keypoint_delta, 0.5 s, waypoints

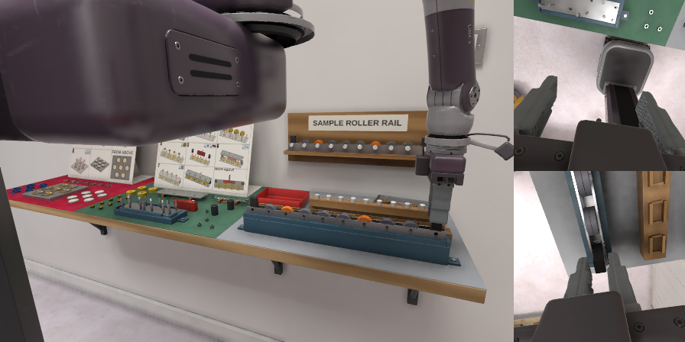R 345 228 526, 0 100 0, 41 0 91, 22. L -304 15 715, 0 100 0, 91 0 -41, 94. Base. Camera 326, -1 24 97, 100 4 0

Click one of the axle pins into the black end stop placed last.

R497475520562499531539484536 L500500500500500500500500500 B500500500
